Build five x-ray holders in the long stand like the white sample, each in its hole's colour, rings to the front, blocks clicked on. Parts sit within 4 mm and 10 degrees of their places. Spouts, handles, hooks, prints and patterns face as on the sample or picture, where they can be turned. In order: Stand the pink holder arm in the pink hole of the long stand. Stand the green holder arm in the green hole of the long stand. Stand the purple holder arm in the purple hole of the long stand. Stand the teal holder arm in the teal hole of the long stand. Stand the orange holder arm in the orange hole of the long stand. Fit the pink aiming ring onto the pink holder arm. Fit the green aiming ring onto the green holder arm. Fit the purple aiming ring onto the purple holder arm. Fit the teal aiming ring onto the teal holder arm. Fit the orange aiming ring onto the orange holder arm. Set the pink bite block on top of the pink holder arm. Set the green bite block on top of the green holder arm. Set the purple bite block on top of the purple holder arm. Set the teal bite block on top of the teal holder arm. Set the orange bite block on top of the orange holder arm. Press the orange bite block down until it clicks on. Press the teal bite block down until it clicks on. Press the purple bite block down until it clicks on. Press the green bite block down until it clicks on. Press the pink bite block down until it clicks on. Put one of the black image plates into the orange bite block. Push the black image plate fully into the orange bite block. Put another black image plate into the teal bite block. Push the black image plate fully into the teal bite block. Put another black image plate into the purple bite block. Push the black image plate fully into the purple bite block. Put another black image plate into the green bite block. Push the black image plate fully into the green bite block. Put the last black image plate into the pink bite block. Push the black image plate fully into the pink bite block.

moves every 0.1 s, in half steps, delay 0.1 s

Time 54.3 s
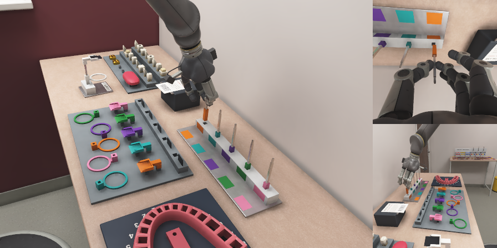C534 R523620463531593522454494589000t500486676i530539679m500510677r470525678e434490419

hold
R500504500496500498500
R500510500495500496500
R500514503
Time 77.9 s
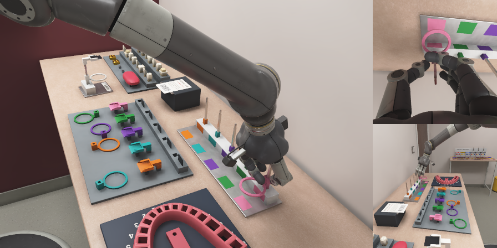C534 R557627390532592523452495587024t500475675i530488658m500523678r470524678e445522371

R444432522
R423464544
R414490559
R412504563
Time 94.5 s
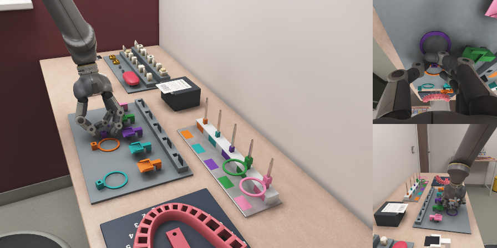C534 R443644449521593469589495546024t500475676i530488658m500522678r470524678e378496480

Rm500481494
Rm500481494
Rt500504500m500484493
Rt500507499m500478489
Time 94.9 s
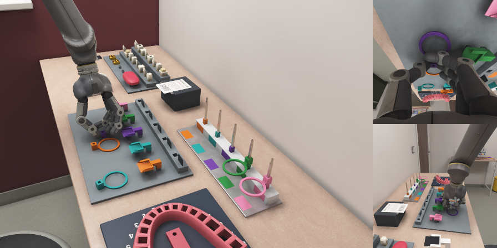C534 R443644449521593469589495546012t500478676i530488658m500513677r470524678e378496480

Rt500511498
Rt500515496
Rt500519494
Rt500522492
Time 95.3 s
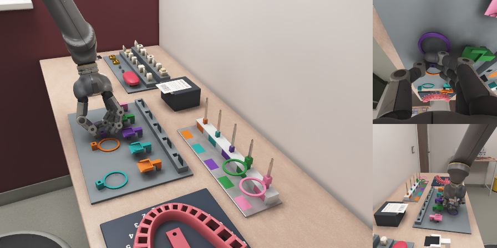C534 R443644449521593469589495546010t500477678i530488658m500511676r470524678e378495480

Rt500524490
hold
hold
R500470500
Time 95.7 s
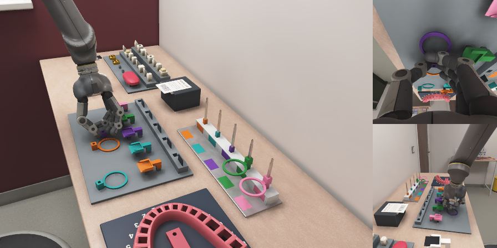C534 R443644449521593469589495546010t500481677i530488658m500514677r470524678e378496480

R503440498500498500500
R521424492500488500500
R541426485498478501500
R557446480498472501500
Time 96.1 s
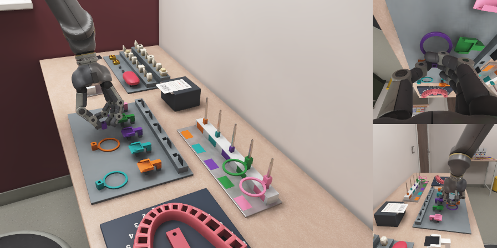C534 R444633448523593470587495550010t500482676i530488658m500515677r470524678e375487476

R567470476500466500500
R569480476500464500500
R571480475500464500500
R569480476500464500500
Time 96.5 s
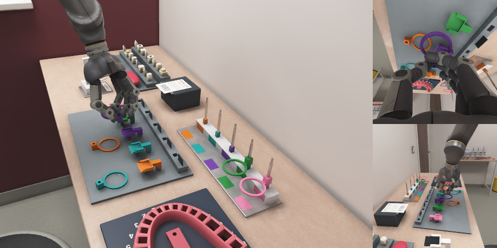C534 R459625444529593476572496569010t500482676i530488658m500515677r470524678e384478466

R569480476500464500500
R569480476502464499500
R568480477502464499500
R568480474500462500500
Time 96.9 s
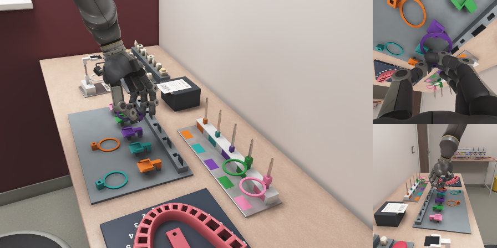C534 R474620439534593485550496586010t500482676i530488658m500515677r470524678e398473452

R569480476500462500500
R569480476502464499500
R569480476502464499500e547494413
R569480476502464499500e542500416
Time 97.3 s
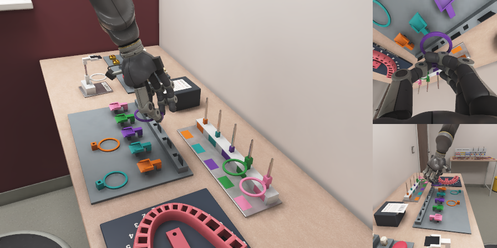C534 R490616434537593495524496597010t500482676i530488658m500515677r470524678e410470434

R568482477502466499500
R567482476501464502500
R568480474501464502500
R571480475502464499500
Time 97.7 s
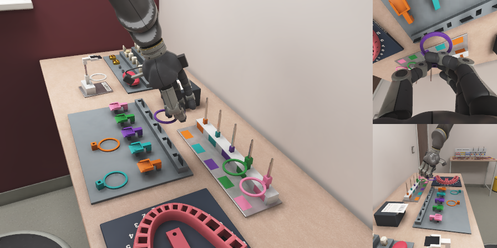C534 R505612430537593505497496600010t500482676i530488658m500515677r470524678e419470415

R571480478502462499500
R573480478502462499500
R575482480502464499500
R582488494500472500500
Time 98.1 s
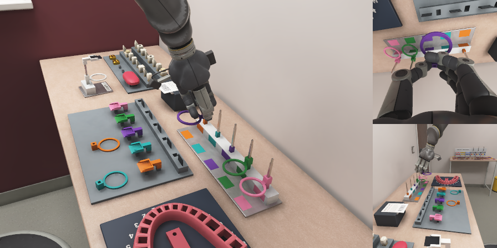C534 R521608425534593515469496595010t500482676i530488658m500515677r470524678e427476396

R586494511500482500500
R567512520502490499500
R539528516
R518526507
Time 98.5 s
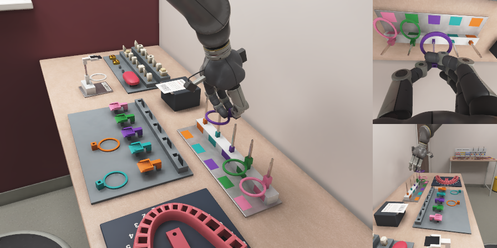C534 R538607426531593521454495589010t500482676i530488658m500515677r470524678e436489391

R508516504
R502508503500500500500
hold
R500498500
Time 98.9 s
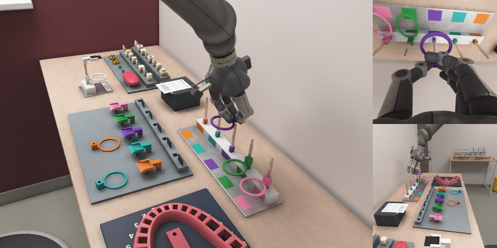C534 R540611427531593521454495589010t500482676i530488658m500515677r470524678e439493392

hold
hold
hold
R500508500498500494500
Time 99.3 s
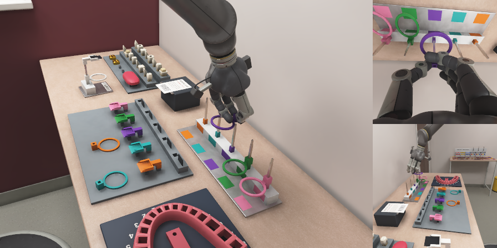C534 R541611427531593521454495589010t500482676i530488658m500515677r470524678e439493392

R497516500496500488500
R496518501
R498514501499500496500
R500516500
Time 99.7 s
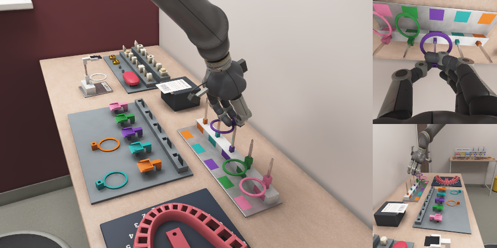C534 R540614427536591519454499589010t500482676i530488658m500515677r470524678e438493393

R500516500
R500518500
R500520500
R500522500
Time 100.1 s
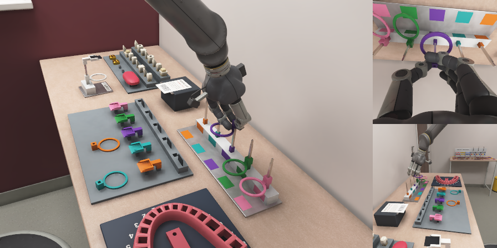C534 R540617427537591520454500589009t500482676i530488658m500515677r470524678e439494393

R499522498
R499526498
R500526500
R500518500
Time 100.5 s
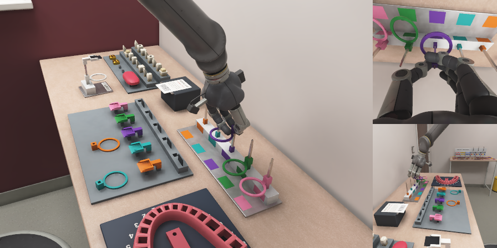C534 R540621427537591520454500589009t500482676i530488658m500515677r470524678e440496393

hold
hold
hold
R500522500
R500540500
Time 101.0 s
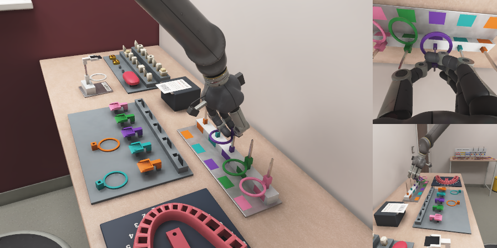C534 R540622427537591520454500589010t500482676i530488658m500515677r470524678e441498393

R500550500
R500550500
R499540498e510524510
R499526498e507516510
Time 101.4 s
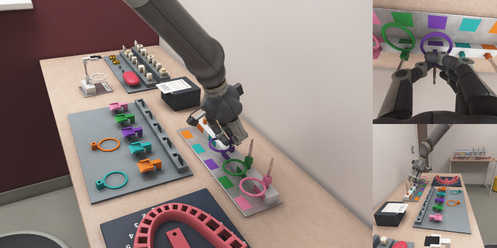C534 R541631427537591520454500589009t500482676i530488658m500515677r470524678e443503393

R500514500e504508502
hold
hold
hold
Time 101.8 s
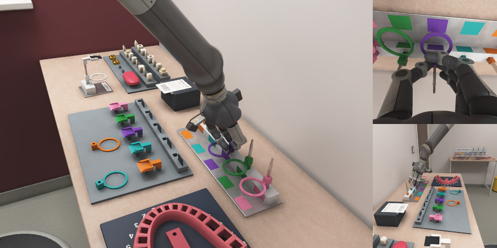C534 R540634427537591520454500589010t500482676i530488658m500515677r470524678e444505394

Rt500491500m500501499
Rt500484499m500512499
Rt500479498m500510498
Rm500512499
Rt500499500m500504501
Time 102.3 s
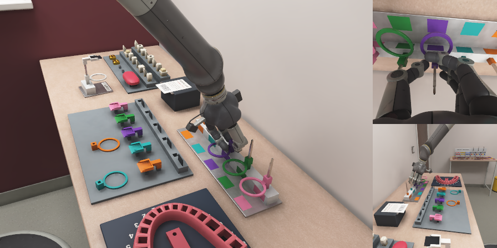C534 R540634427537591519454500589028t500471675i530488658m500522676r470524678e444505394

Rt500508501m500499502
Rt500511501m500496502
Rm500496502
Rt500505500
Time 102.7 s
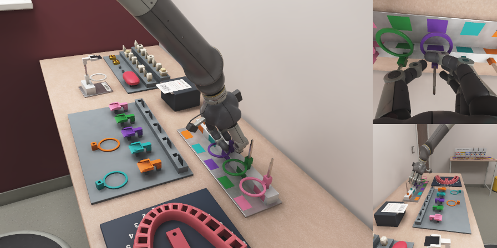C534 R540634427537591519454500589031t500470676i530488658m500525677r470524678e444505394

hold
hold
hold
R492468496
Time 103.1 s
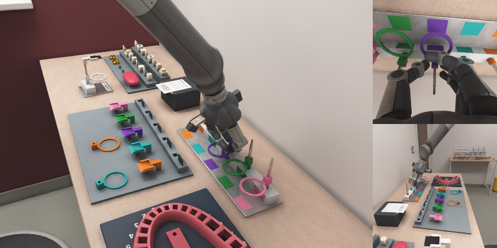C534 R540634427537591519454500589024t500475676i530488658m500523678r470524678e444505394

R484436492
R477414489498502501500
R466412485498504504500
R450432480494510509500
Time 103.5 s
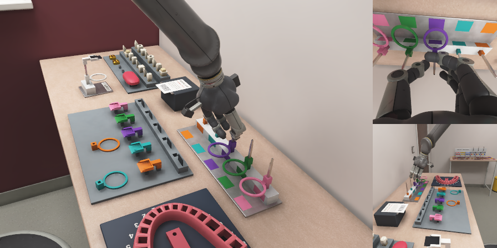C534 R536620425537591519455500589024t500475676i530488658m500523678r470524678e440495393

R430460472491518514500
R419488471489524518500
R416506470485526521500
R416516470484526522500
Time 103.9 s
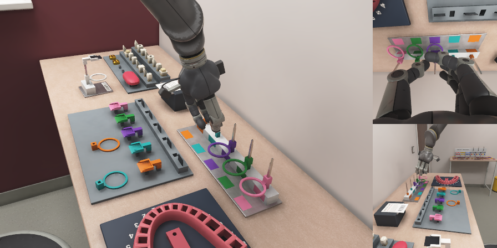C534 R521613419529595508468502595024t500475676i530488658m500523678r470524678e431481398

R417516469485526521500
R417514469485526521500
R416516468484526522500
R417516469484528522500e486496548
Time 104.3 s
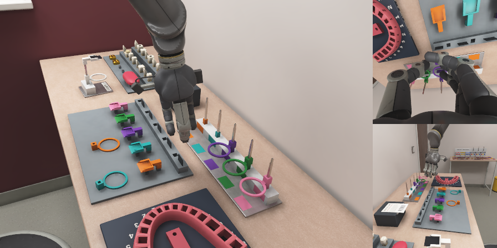C534 R502617412515599493486509599024t500475676i530488658m500523678r470524678e426476408

R419516471485528521500
R416516470485526521500
R416516468484526522500
R419518468484526522500
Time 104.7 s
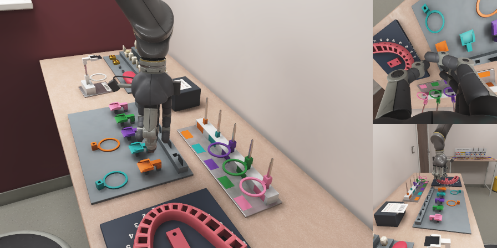C534 R486620406500599483502517599024t500475676i530488658m500523678r470524678e423475416

R417520469485526521500
R413522467486524518500
R412526466489520516500
R420530470491514512500
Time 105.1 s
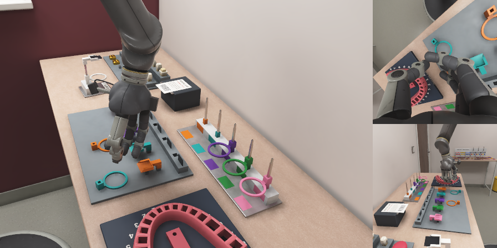C534 R465624398480594474519530593024t500475676i530488658m500523678r470524678e424477420

R436530478495512506500
R463518487493522498500e502508516
R488504494490538490500e496506525
R500500500482560483500
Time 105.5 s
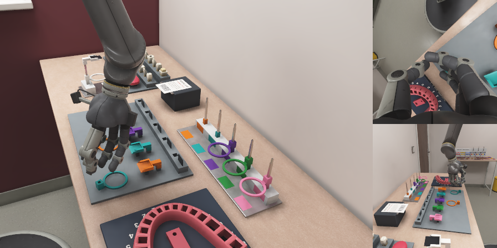C534 R453629393475593472533535588024t500475676i530488658m500523678r470524678e424478422

R501500502478580477500
R501500502475586473500
R500500500475586473500
R500500500477586475500
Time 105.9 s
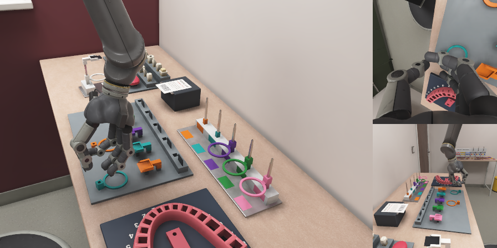C534 R453629394474593472581536546024t500475676i530488658m500523678r470524678e423481430

R500500500477586475500
R502500499475588473500e488522551
R499500498475586473500
R500500500475586473500
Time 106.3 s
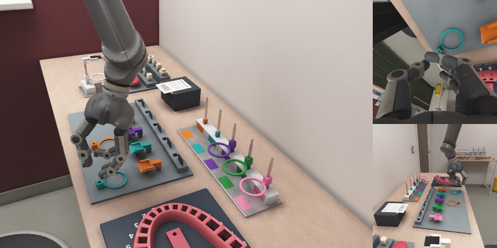C534 R453629393474593472596520479024t500475676i530488658m500523678r470524678e421485440

R500500500477584475500
R500500500482568479500
R500500500486548485500
R500500500492524493500
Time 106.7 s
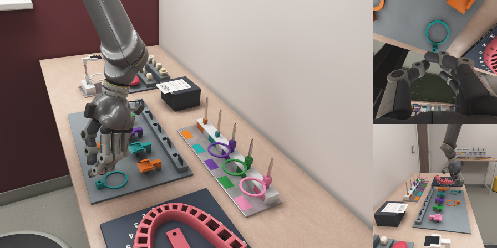C534 R454629394475593472570498429024t500475676i530488658m500523678r470524678e418490450

hold
R500500500500500500500
hold
R497504500
R498532501e514524505
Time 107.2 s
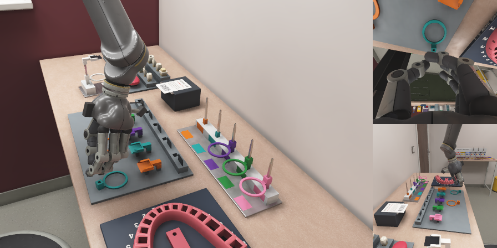C534 R454629394474593472565495424024t500475676i530488658m500523678r470524678e418492452

R498560501e526546505
R500568500e530550503
R499558498e524542499
R499534498e513524498
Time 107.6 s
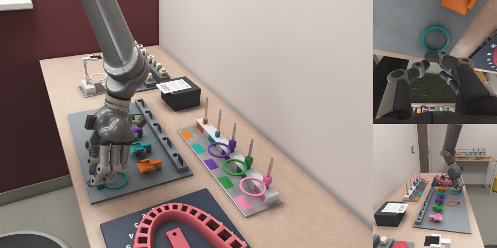C534 R453640394474592472565495424024t500475676i530488658m500523678r470524678e422500453

Re505506496
hold
hold
Rt500506500m500490500
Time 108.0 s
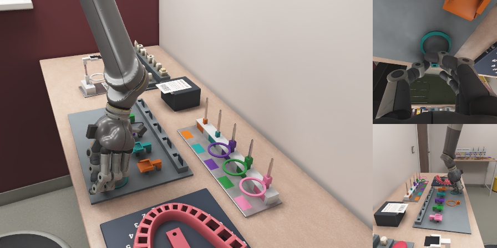C534 R453644394474593472565495424024t500475676i530488658m500523678r470524678e424503452

Rm500481494
Rm500481494
Rt500503500m500484493
Rt500507500m500479489
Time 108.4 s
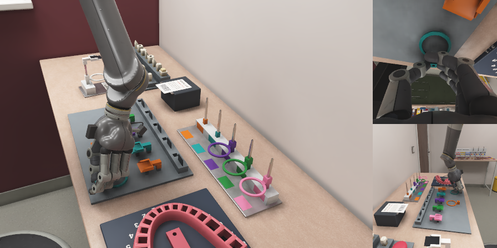C534 R453644394474593472565495424012t500478676i530488658m500513677r470524678e424503452

Rt500510499m500479489
Rt500514498
Rt500519495
Rt500522492
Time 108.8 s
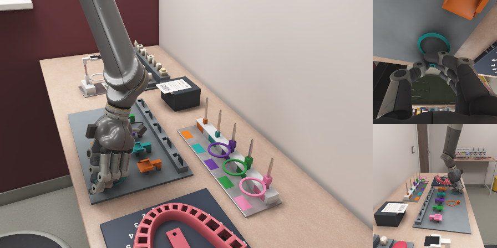C534 R453644394474593472565495424010t500477678i530488658m500510675r470524678e424502452

Rt500524489
hold
hold
R500472500
